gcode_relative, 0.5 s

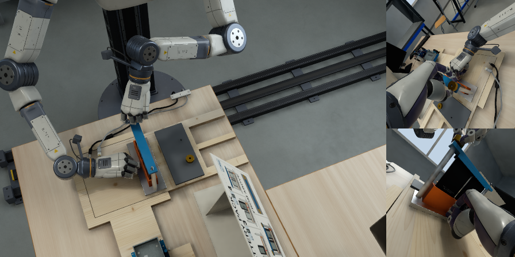R 541 -171 38, 18 63 -75, 19 73 66, 0, tips 21 44 80, 17 48 124, 6 44 74, -10 40 66, -23 39 60. L 452 -137 196, 0 0 -100, -82 57 0, 1, tips 3 -37 124, 28 -61 125, 7 -44 70, -10 -42 62, -21 -41 56. Camera 1143 -249 1340, -45 20 -87, 37 93 2

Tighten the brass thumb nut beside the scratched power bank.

T1 G91 G1 X0.0 Y-0.1 Z0.0
T2 G91 G1 X0.0 Y-0.1 Z0.0 A0.0 B0.0 C0.0 S15.2
T2 M100 (thumb) 5.3 19.4 3.0
T2 M100 (index) -6.4 -18.7 3.5
